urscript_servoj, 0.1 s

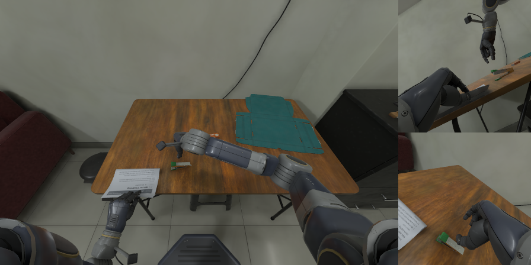R joints 12 55 -79 92 26 -70 64, 485 99 100, -1 22 -98, 96 28 5, 26, tips 14 18 124, 15 75 125, 6 44 74, -10 40 66, -22 39 60. L joints 65 -34 7 97 102 -86 -111, 317 249 32, 82 -21 -54, -55 0 -84, 0, tips 16 -40 126, 18 -53 126, 6 -45 63, -10 -43 56, -22 -42 51. Torso joints 531. Base. Head 0 48. Camera 111 0 640, 67 0 -74, 0 -100 0
servoj([0.2013, 0.9670, -1.3742, 1.6109, 0.4623, -1.2216, 1.1134]) # right
rq_move(185) # right
set_thumb([0.014, 0.018, 0.124]) # right
set_index([0.015, 0.075, 0.125]) # right
set_middle([0.006, 0.044, 0.074]) # right
set_ring([-0.010, 0.040, 0.066]) # right
set_little([-0.022, 0.039, 0.060]) # right
servoj([1.1389, -0.5924, 0.1255, 1.6927, 1.7744, -1.4941, -1.9337]) # left
rq_move(255) # left
set_thumb([0.016, -0.040, 0.126]) # left
set_index([0.018, -0.053, 0.126]) # left
set_middle([0.006, -0.045, 0.063]) # left
set_ring([-0.010, -0.043, 0.056]) # left
set_little([-0.022, -0.042, 0.051]) # left
set_torso([0.531])
set_base([0.000, 0.000, 0.0000])
set_head([0.0006, 0.8383])

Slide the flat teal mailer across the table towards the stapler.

set_little([-0.022, 0.039, 0.059]) # right
servoj([1.1348, -0.5741, 0.1523, 1.6221, 1.7935, -1.5408, -1.9827]) # left
set_thumb([0.017, -0.055, 0.120]) # left
set_index([0.019, -0.038, 0.120]) # left
set_ring([-0.010, -0.043, 0.055]) # left
set_little([-0.021, -0.042, 0.051]) # left
set_base([0.000, 0.000, 0.0004])
set_head([-0.0021, 0.8390])
